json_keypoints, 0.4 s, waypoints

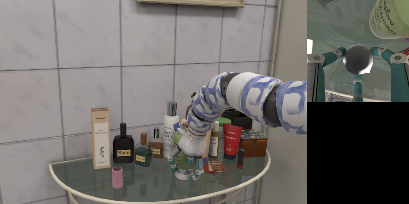R 734 5 787, 30 6 -95, -28 -95 -15, 58, tips 0 -36 147, 32 19 147, -32 19 146. Camera -9 441 1238, 89 -38 -25, -39 -92 1
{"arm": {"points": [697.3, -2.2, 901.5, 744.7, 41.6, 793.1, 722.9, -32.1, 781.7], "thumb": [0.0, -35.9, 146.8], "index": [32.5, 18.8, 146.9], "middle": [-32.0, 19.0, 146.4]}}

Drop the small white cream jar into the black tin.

{"arm": {"points": [697.3, -2.2, 901.5, 742.2, 33.1, 791.7, 725.4, -23.6, 782.9], "thumb": [0.0, -21.7, 142.7], "index": [14.3, 7.5, 140.7], "middle": [-14.5, 8.6, 141.4]}}
